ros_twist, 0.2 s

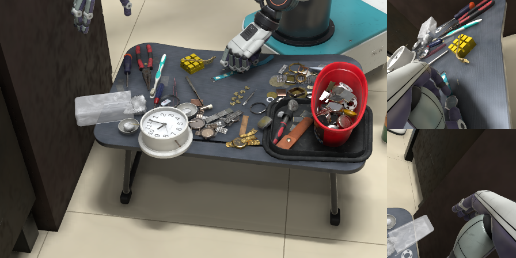R 625 3 232, 0 0 -100, 100 0 0, 93, tips 15 -10 122, 21 103 119, 4 105 123, -13 105 119, -28 101 98. L 311 103 3, 0 0 -100, -99 15 0, 8, tips 18 -28 104, 18 -68 105, 7 -35 83, -8 -30 74, -18 -31 65. Camera 1130 1099 984, -41 -61 -68, -81 58 -4

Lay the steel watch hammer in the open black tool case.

right_twist: {linear: {x: 0.000, y: 0.000, z: 0.000}, angular: {x: 0.00, y: 0.00, z: 0.00}}
right_gripper: {position: 0.093}
right_thumb: {thumb_x: 0.000, thumb_y: 0.000, thumb_z: 0.000}
right_index: {index_x: 0.000, index_y: 0.000, index_z: 0.000}
right_middle: {middle_x: 0.000, middle_y: 0.000, middle_z: 0.000}
right_ring: {ring_x: 0.000, ring_y: 0.000, ring_z: 0.000}
right_little: {little_x: 0.000, little_y: 0.000, little_z: 0.000}
left_twist: {linear: {x: 0.000, y: 0.000, z: 0.000}, angular: {x: 0.00, y: 0.00, z: 0.00}}
left_gripper: {position: 0.008}
left_thumb: {thumb_x: 0.000, thumb_y: 0.000, thumb_z: 0.000}
left_index: {index_x: 0.000, index_y: 0.000, index_z: 0.000}
left_middle: {middle_x: 0.000, middle_y: -0.004, middle_z: 0.012}
left_ring: {ring_x: 0.000, ring_y: 0.000, ring_z: 0.000}
left_little: {little_x: 0.000, little_y: 0.000, little_z: 0.000}
